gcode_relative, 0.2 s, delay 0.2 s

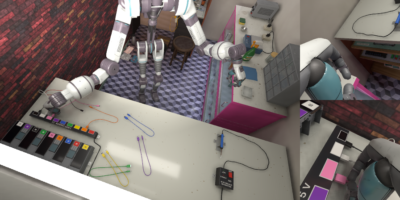R 503 -891 13, 8 -7 -99, -60 -80 0, 0, tips 24 49 134, 28 66 137, 9 54 93. L 621 482 202, 0 1 -100, -94 -34 -1, 2, tips 24 -42 133, 27 -75 135, 9 -54 93. Base. Camera 1141 -333 1102, -48 15 -86, 22 97 5

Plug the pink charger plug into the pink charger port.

T1 G91 G1 X3.6 Y-1.6 Z-0.9
T1 M100 (thumb) -0.1 0.9 -0.3
T1 M100 (middle) 0.1 0.9 -2.5
T2 G91 G1 X0.0 Y0.0 Z0.0 A0.0 B0.0 C0.0 S2.6
M100 (base) -0.2 0.1 0.0
